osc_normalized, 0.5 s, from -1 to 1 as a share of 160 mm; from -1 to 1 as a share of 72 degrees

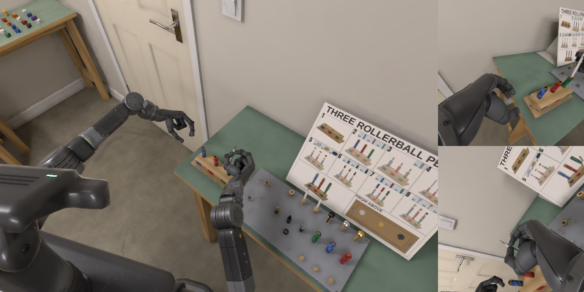R 533 -114 143, 78 63 5, 62 -75 -24, 0, tips 18 37 106, 20 53 108, 6 45 64, -10 42 57, -21 41 52. L 614 90 59, -37 -56 -74, -84 54 1, 30, tips 15 -25 124, 23 -69 125, 6 -69 125, -10 -40 66, -21 -39 60. Base. Camera 17 -259 868, 57 21 -79, 29 -96 -5

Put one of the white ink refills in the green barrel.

[-0.042, 0.047, 0.000, -0.086, -0.069, 0.000, 1.00, 0.000, 0.000, 0.000, 0.000, 0.000, 0.000, 0.000, 0.000, 0.000, 0.000, 0.000, 0.000, 0.000, 0.000, 0.000, 0.000, 0.002, 0.000, 0.000, 0.000, 0.000, 0.37, 0.000, 0.000, 0.000, 0.000, 0.000, 0.000, 0.000, 0.000, 0.000, 0.000, 0.000, 0.000, 0.000, 0.000, 0.000, 0.000, 0.000, 0.000]
